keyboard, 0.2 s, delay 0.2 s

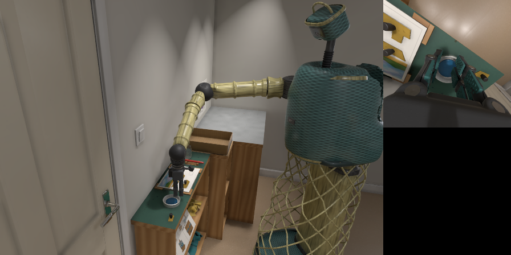R -63 874 1213, 1 100 1, 0 1 -100, 33. Camera 944, 0 38 92, 100 -1 0

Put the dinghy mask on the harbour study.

> a11 s42 q7
